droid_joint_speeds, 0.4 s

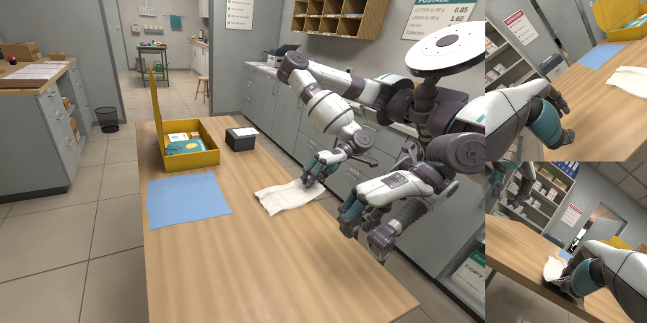R joints 142 24 -121 137 21 -97 123, 648 19 40, 53 -1 -85, 85 -1 53, 0, tips 20 51 153, 31 65 155, 5 63 156. L joints 114 68 -67 118 66 -69 39, 738 293 126, 9 -2 -100, -97 21 -9, 37, tips 21 -30 153, 30 -87 155, 6 -87 155. Torso joints 296. Base. Camera 1178 534 525, -37 -77 -52, -92 39 7

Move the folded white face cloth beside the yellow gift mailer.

[0.22, 0.16, 0.21, -0.11, 0.49, 0.36, -0.29, 1.00, 0.000, 0.000, 0.000, 0.000, 0.000, 0.000, 0.000, 0.000, 0.000, 0.01, 0.00, 0.00, 0.00, 0.00, -0.01, 0.00, 0.69, 0.000, 0.000, 0.000, 0.000, 0.000, 0.000, 0.000, 0.000, 0.000, -0.004, 0.000, 0.000, 0.000]
